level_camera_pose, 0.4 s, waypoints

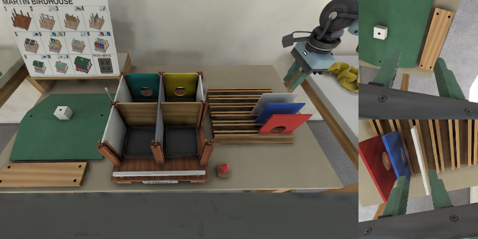R 384 355 401, 0 100 0, -1 0 100, 30. L -410 213 245, -1 100 -1, 2 -1 -100, 50. Base. Head 0 56. Camera 1316, 0 82 57, 100 0 0
R596589350500600500499500600030 L397553311499600499502499400050 B500500500 E500500

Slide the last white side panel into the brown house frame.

R598603351500600500498500600030 L398553311
